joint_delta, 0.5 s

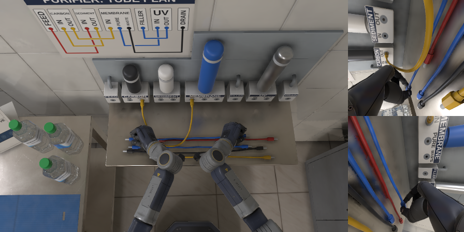R joints -12 26 -25 67 -47 -78 23, 570 -158 39, 5 -73 -68, 100 3 5, 1, tips 15 35 123, 16 57 125, 7 44 65, -9 41 57, -21 40 52. L joints 15 20 -40 78 -43 -73 17, 556 263 39, 2 73 -68, -100 -2 -5, 0, tips 15 -37 124, 16 -59 126, 7 -44 65, -10 -41 57, -22 -41 52. Torso joints 698. Base. Camera 253 106 1212, 32 0 -95, 0 -100 0

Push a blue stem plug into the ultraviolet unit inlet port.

R549352486755497523332499t503525489i505476488m500501498r499501499l500501499 L578312505747479572293500t503471486i506530486m500499498r500498499l500499499
